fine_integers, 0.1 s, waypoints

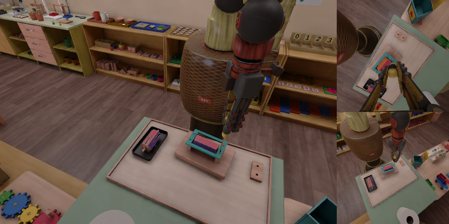R 422 142 932, -1 0 -100, 79 62 -1, 24. Camera 853 170 1312, -67 -36 -65, -47 88 0
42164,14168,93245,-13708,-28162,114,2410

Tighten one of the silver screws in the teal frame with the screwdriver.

42180,14243,93244,-13660,-28211,158,1526
